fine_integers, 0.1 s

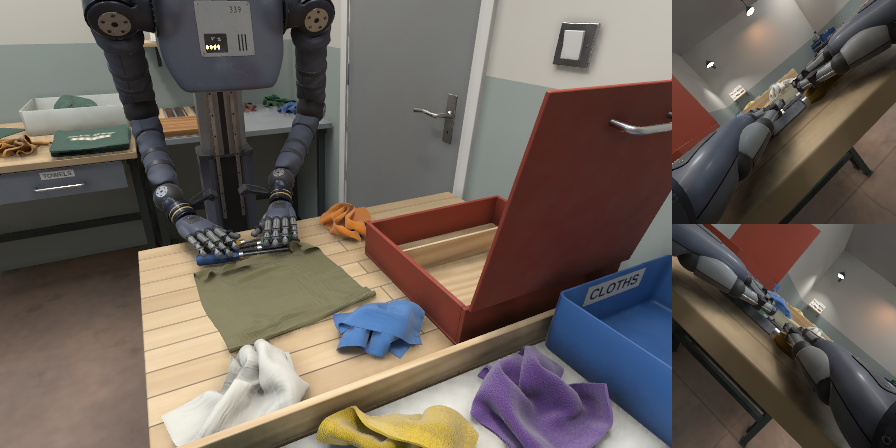R 292 -106 764, 48 18 -86, 81 30 51, 28, tips 55 104 74, 27 144 97, 4 151 106, -17 145 97, -40 123 85. L 299 30 766, 48 -18 -86, -81 29 -51, 28, tips 55 -104 75, 26 -140 101, 4 -153 102, -18 -145 97, -40 -123 85. Base. Camera 1165 -195 1304, -81 37 -46, 41 91 1
29212,-10574,76413,15818,22720,6302,2847,5544,10364,7437,2654,14354,9713,415,15068,10560,-1750,14482,9729,-3967,12301,8517,29864,3005,76556,-15901,22652,-6263,2782,5547,-10391,7458,2615,-14024,10102,431,-15322,10234,-1776,-14486,9701,-3990,-12279,8519,0,0,0

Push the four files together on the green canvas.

29215,-10573,76264,15818,22724,6296,2753,5515,10370,7444,2657,14350,9718,414,15178,10399,-1744,14484,9726,-3993,12226,8577,29860,3007,76397,-15903,22663,-6247,2764,5533,-10370,7483,2668,-14299,9724,424,-15332,10222,-1769,-14533,9702,-4060,-12195,8595,7,0,2
